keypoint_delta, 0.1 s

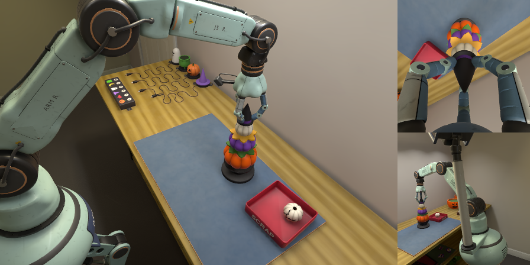R 143 470 613, 0 100 0, 63 0 78, 30, tips 0 -22 146, 20 11 146, -20 12 146. Base. Camera 746, 0 66 75, 100 1 0

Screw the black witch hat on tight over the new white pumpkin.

R501500501499500525501500475t500513494i481492491m519489490
